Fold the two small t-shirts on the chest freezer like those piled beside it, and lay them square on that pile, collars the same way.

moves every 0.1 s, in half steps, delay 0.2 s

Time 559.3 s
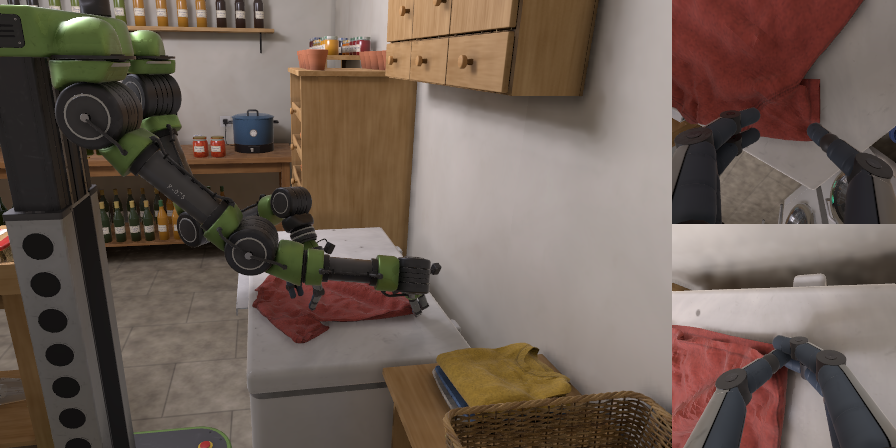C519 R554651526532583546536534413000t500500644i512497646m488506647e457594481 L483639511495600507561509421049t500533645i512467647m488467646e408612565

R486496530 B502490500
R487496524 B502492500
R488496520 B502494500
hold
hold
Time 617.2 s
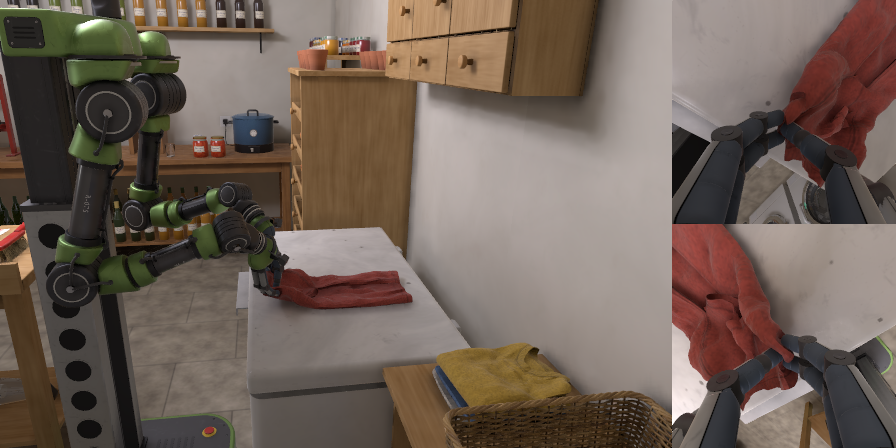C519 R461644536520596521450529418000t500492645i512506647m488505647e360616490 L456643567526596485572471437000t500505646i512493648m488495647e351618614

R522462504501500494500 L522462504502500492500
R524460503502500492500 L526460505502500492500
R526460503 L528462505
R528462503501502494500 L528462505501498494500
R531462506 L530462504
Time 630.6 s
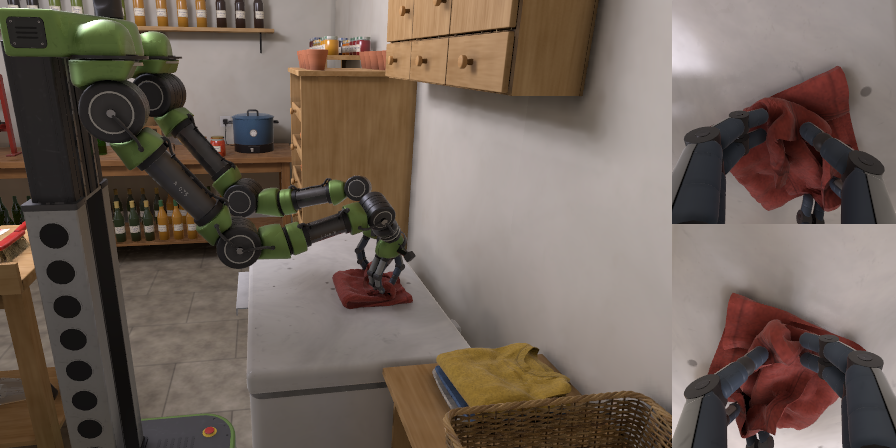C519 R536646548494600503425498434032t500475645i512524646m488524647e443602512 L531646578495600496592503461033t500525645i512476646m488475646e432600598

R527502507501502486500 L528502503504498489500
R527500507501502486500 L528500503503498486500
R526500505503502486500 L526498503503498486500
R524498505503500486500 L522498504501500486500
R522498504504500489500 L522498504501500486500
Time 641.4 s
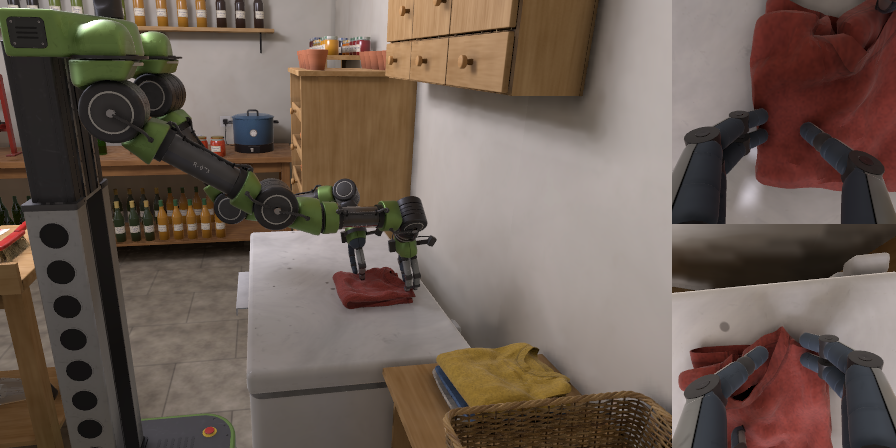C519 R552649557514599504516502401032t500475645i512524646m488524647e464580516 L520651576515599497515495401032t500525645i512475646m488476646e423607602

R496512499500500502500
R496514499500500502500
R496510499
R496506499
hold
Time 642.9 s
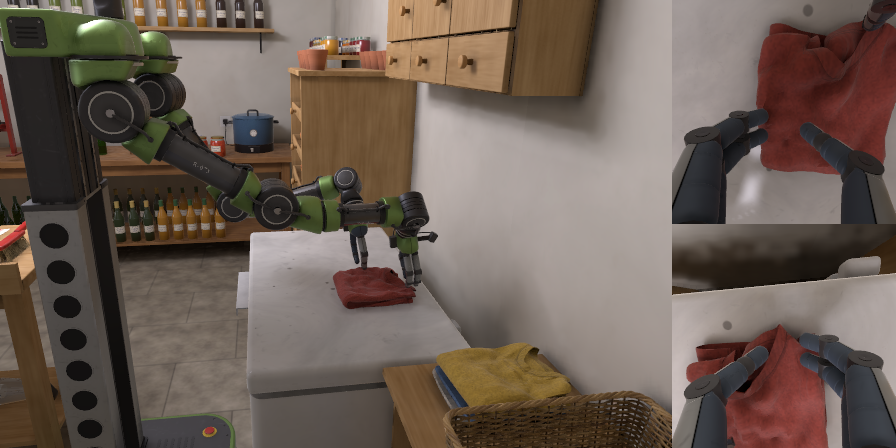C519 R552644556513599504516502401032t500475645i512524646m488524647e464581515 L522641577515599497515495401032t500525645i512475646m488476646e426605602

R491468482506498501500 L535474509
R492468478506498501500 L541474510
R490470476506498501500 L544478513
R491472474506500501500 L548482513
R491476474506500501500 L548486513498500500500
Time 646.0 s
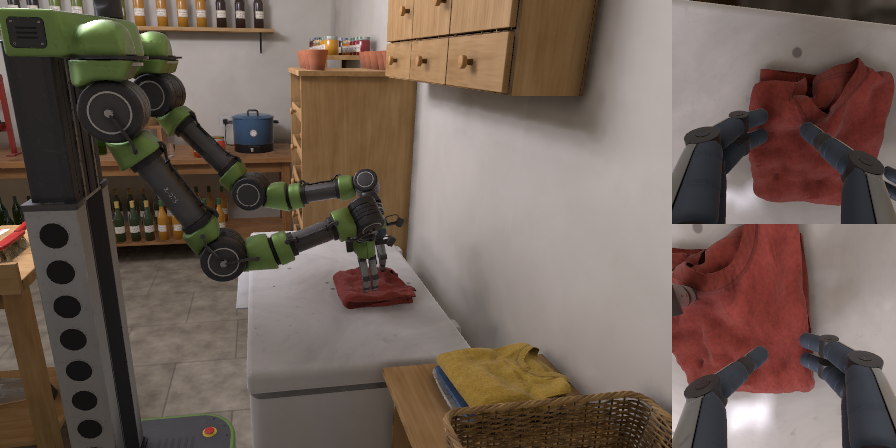C519 R522646547512599508517506402032t500475645i512524646m488524647e435609506 L534644577514599500515498401032t500525645i512475646m488476646e437596601

R489524502 L506508501
L507508503
L509510504
L509512504
L509514504
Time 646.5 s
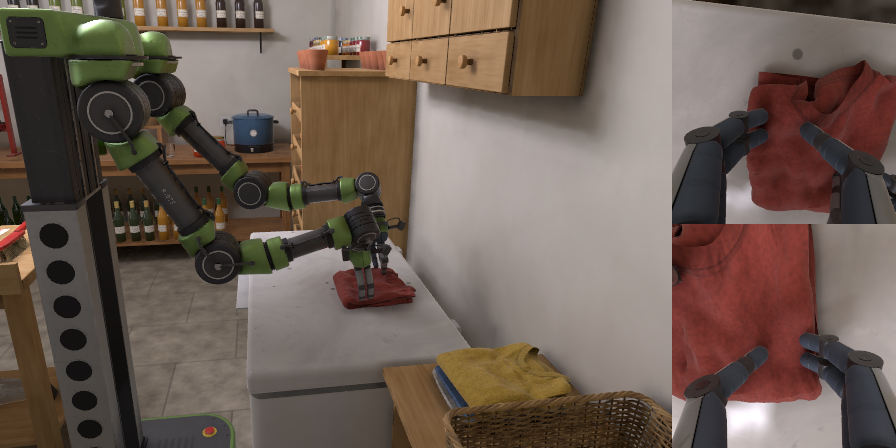C519 R520651547512599507517505402032t500475645i512524646m488524647e432610506 L535646577514599500515498401032t500525645i512475646m488476646e438595601

L509512504
L509512504
L508512502
L506510501
L504508501
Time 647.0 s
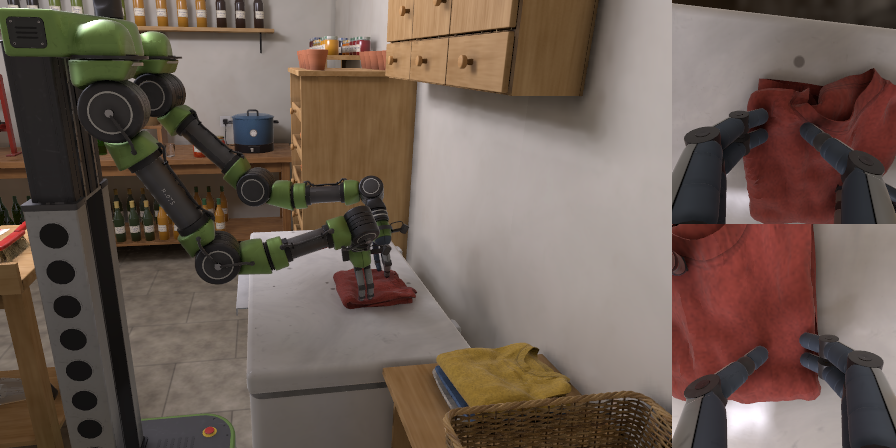C519 R520651547513599507517505402032t500475645i512524646m488524647e432610506 L538649577514599500515498401032t500525645i512475646m488476646e441592601

L502504502
L500502502
hold
hold
hold
hold
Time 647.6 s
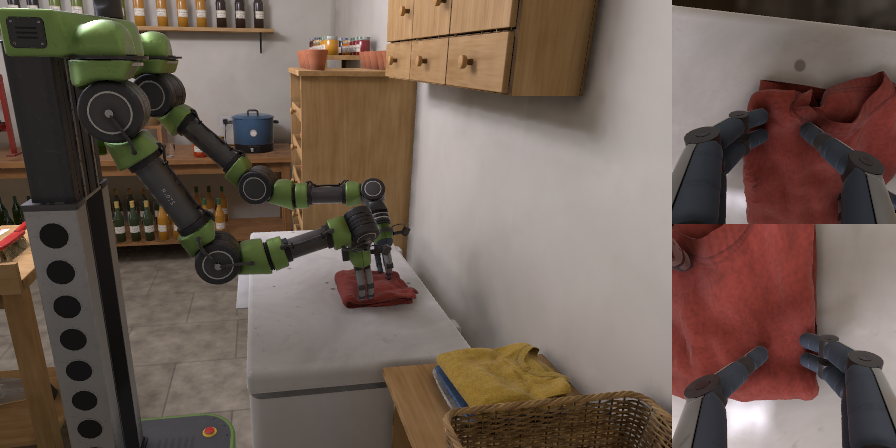C519 R520651547513599507517505402032t500475645i512524646m488524647e432610506 L539651578514599500515498401032t500525645i512475646m488476646e442591601

hold
R500500500
Lm500499500
Lm500499501
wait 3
R498490502t500492500i500507500m500508500 L498492500t500508500i500492500m500491500
R500484500i500508500 L498486500m500489499
R500476500 L498478502498500500500m500489499
R500472498502500500500 L496474501496500499500m500496499
R502470498i500501500 L495472503m500501500
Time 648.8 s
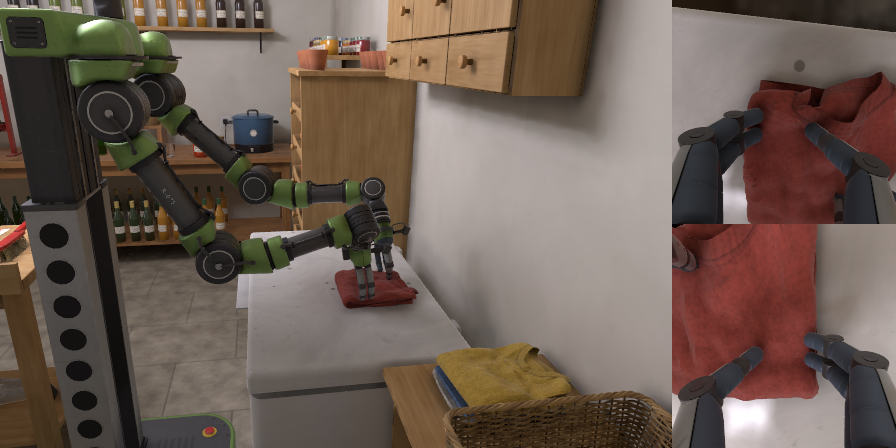C519 R521649547513599507517505402046t500468646i512531647m488531647e433609506 L539649578514599500515498401047t500532645i512469647m488467646e442591601

R503470496502500500500 L495472503496500499500
R507472495504500501500 L495472503496500499500
R509476496506500501500 L495476505494500501500
R515480495506500503500 L491478506492502500500
R520482494506500503500 L486480510491502502500
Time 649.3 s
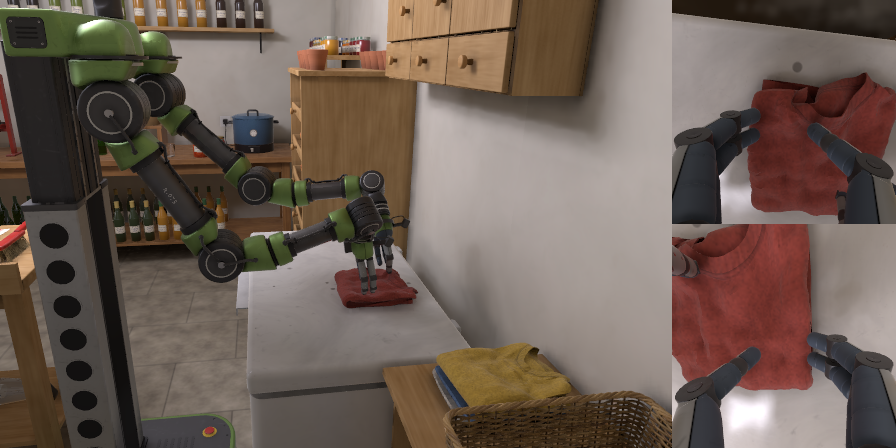C519 R522644546512599510516508402048t500467646i512532647m488532647e435608506 L539644578514599497515495401048t500533645i512468647m488468646e441592602

R524482492505498505500 L481480513491502502500
R528484491507498505500 L475482516491500502500
R532486490 L472486517491500502500
R534488490506500503500 L468488516491500502500
R534490490506500503500 L470490517491500502500
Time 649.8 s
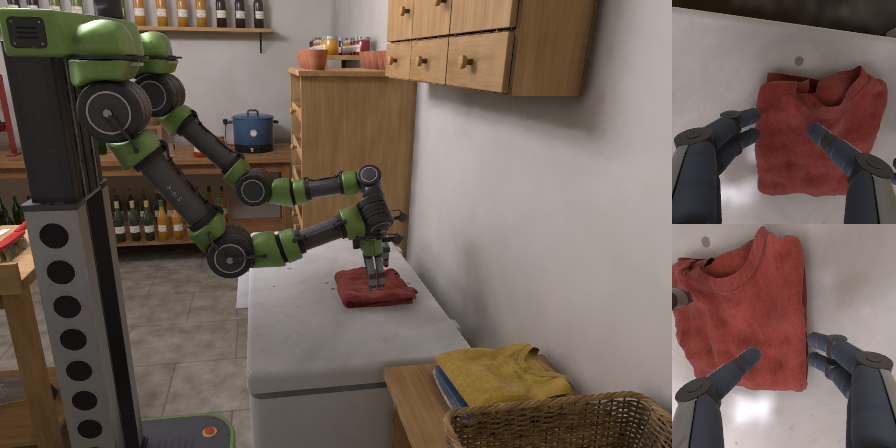C519 R527640545509599514517512402048t500467646i512532647m488532647e441605505 L535640580513599491514489402048t500533645i512468647m488468646e439594604

R532492490506500503500 L470494517491502502500
R530494492506500503500 L473494515
R526496493504500503500 L475496514496502501500
R517498495 L482498509496500501500
hold
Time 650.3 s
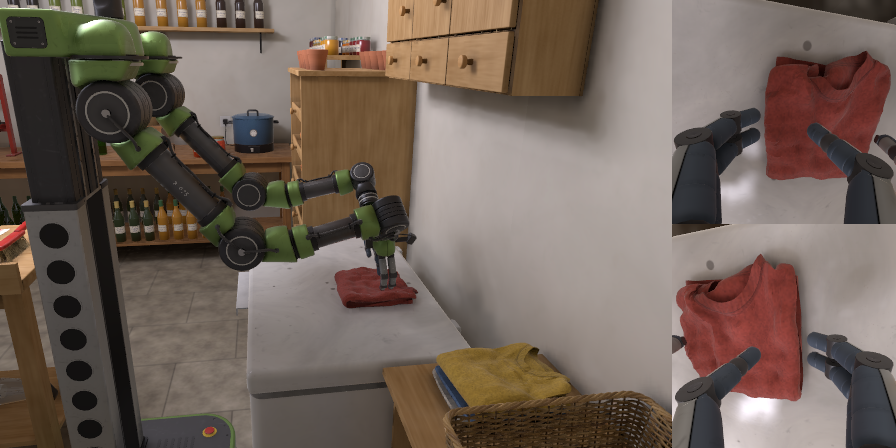C519 R534639543506598517517516403048t500467646i512532647m488532647e447600505 L530639583512598486514484402048t500533645i512468647m488468646e435598607

hold
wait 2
R498504502 L498504500
R498510502 L498510502
R496518499 L496516501
R496522499 L496522501
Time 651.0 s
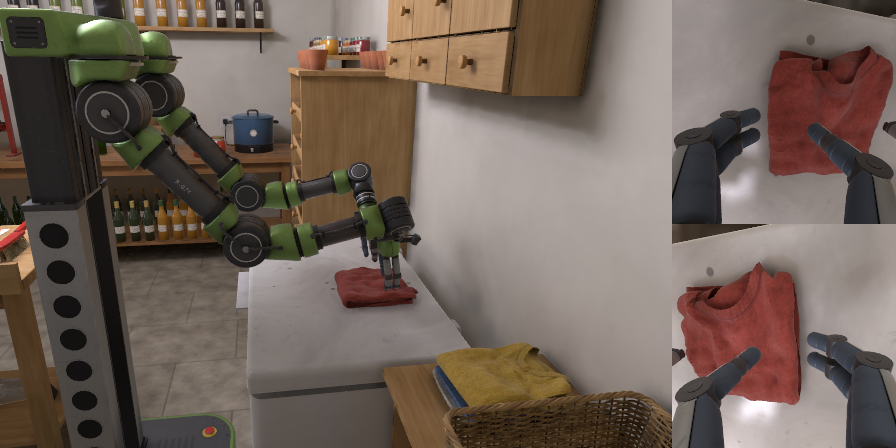C519 R536640543506598518517517403048t500467646i512532647m488532647e450598504 L529640584511598484514483402048t500533645i512468647m488468646e434599608

R496526499 L496524501
R496528499 L498528502
R498530500 L498530502
R498530500 L498532500
R498532500 L498530500
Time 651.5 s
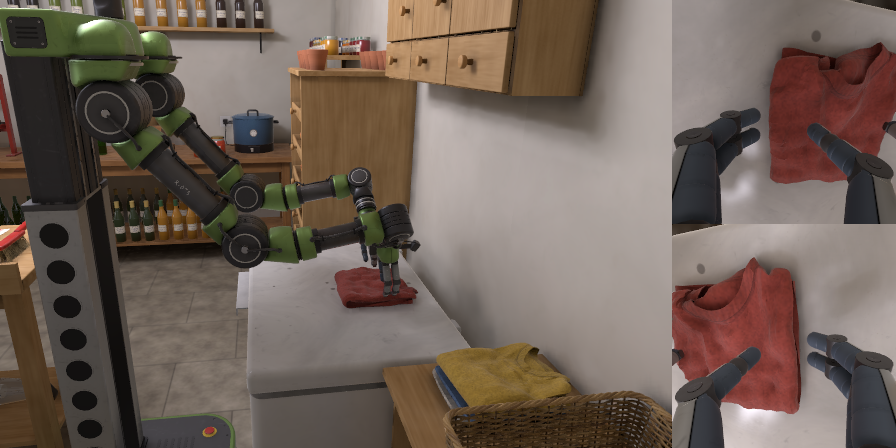C519 R535645543506598518517517403048t500467646i512532647m488532647e449599504 L528645584511598484514483402048t500533645i512468647m488468646e433599608

R498530500 L496530499
R496528499 L496528499
R496526499 L498526500
R496522499 L498522500
R498518500 L498518500
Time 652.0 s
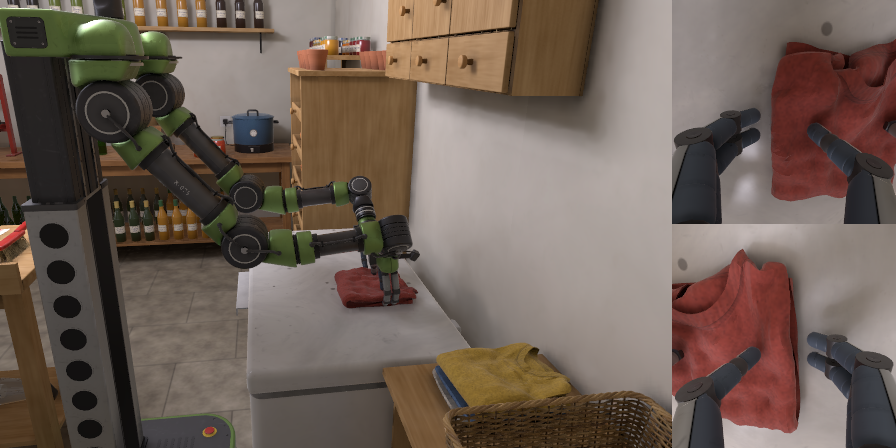C519 R535651543506598518517517403048t500467646i512532647m488532647e449599504 L528651584511598484514483402048t500533645i512468647m488468646e433600608

R498512500
hold
hold
hold
R497502507506500501500t500505500i500495500m500496500 L499502494494500499500t500495500i500505500m500505500
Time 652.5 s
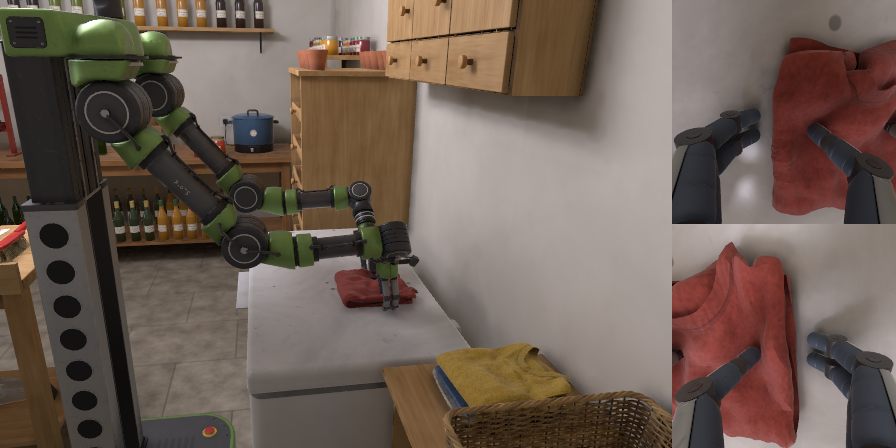C519 R535654543506598518517516403048t500467646i512532647m488531646e449599504 L528654584511598484514483402048t500533645i512468647m488468646e433600608

R495502513512498502500 L500502488490502498500
R495504515514498503500t500505500i500495500 L500502488488502498500i500505500
R496504511514498501500t500505500i500495500m500496501 L500502490488502498500t500495500i500505500m500504500
R496504509514500501500t500505500i500495500m500497501 L500502492488500498500t500495500i500505500m500504500
R496504509514500501500t500505500i500495500m500497501 L500502492486500497500i500505500m500504501
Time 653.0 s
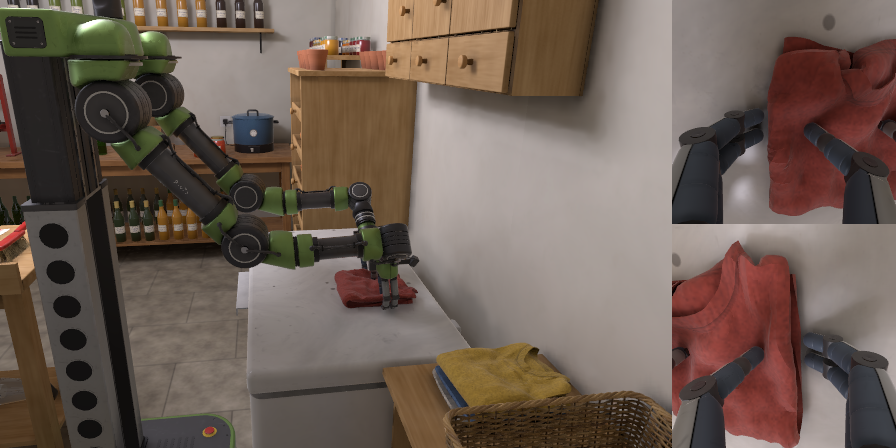C519 R535654544505598522517520404040t500471646i512528647m488528646e450599504 L529654583512597481513479403040t500529645i512472647m488472646e433599608

R496504509514500503500t500505500i500495500m500497501 L500502492486500497500t500496500i500505500m500503501
R496504509512498502500t500505500i500495500m500497501 L500502492488502498500t500496500i500505500m500504501
R496502511t500505500i500495500m500497501 L499502494t500496500i500505500m500504500
R496500511t500505500i500495500m500497501 L500500492t500496500i500505500m500504500
Rt500505500i500495500m500497501 L497500493498500500500t500496500i500505500m500504500
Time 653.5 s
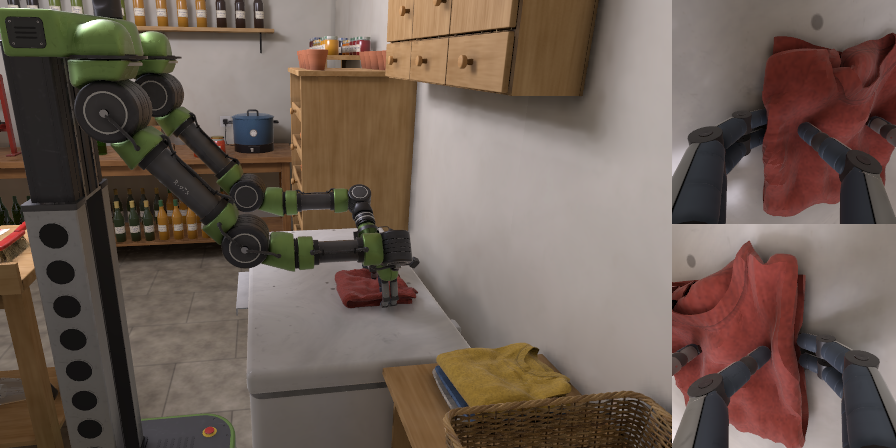C519 R535654546504595530517529406026t500478646i512521647m488522645e450598503 L529654581513595473512471405027t500522645i512479647m488478646e433599609

Rt500505500i500495500m500497501 Lt500496500i500505500
Rt500505500i500495500m500497501 L496498497t500496500i500505500m500504500
Rt500506500i500495500m500496501 Lt500496501i500505500m500504501
Rt500506500i500494500m500496501 Lt500496500i500506499
R497500504t500506500i500494500m500495500 Lt500495500i500506500m500504500
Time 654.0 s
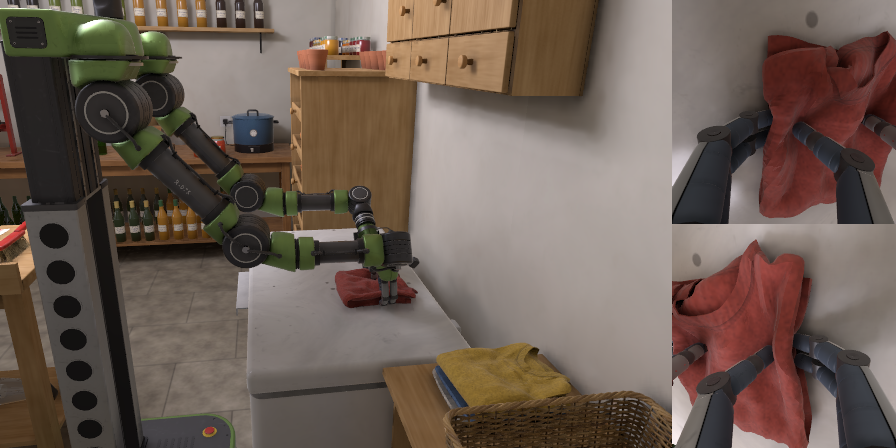C519 R535654547503595531518530406013t500485646i512514647m488517646e450598503 L529654580513595471512469406015t500517645i512485647m488483646e433599609

Rt500507499i500494499m500494499 Lt500494500i500506500m500506500
Rt500508499i500493499m500494499 Lt500494500i500505500m500506500
Rt500502499i500492499m500494500 Lt500493499i500506499m500506499
Ri500497499m500494500 Lt500498499i500507499m500507499
Rt500502498m500493499 Li500507499m500508499
